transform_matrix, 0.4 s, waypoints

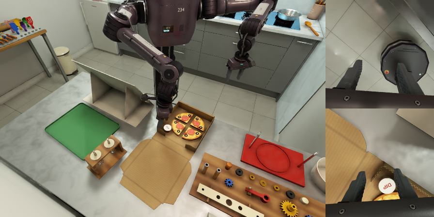R 568 -169 97, 0 -18 -98, -99 12 -2, 48. L 380 308 152, 0 -1 -100, 0 -100 1, 60. Base. Camera 1080 -260 750, -67 14 -73, 21 98 0
right matrix: -0.117 -0.993 0.002 0.568 -0.977 0.115 -0.182 -0.169 0.180 -0.023 -0.983 0.097; gripper: 0.048
left matrix: 1.000 -0.002 -0.001 0.380 -0.002 -1.000 -0.005 0.308 -0.001 0.005 -1.000 0.152; gripper: 0.060
base: 0.000 0.000 0.000

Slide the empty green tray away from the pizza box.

right matrix: -0.458 -0.889 -0.004 0.543 -0.886 0.457 -0.082 -0.302 0.075 -0.034 -0.997 0.094; gripper: 0.023
left matrix: 1.000 -0.002 -0.002 0.381 -0.002 -1.000 -0.003 0.307 -0.002 0.003 -1.000 0.152
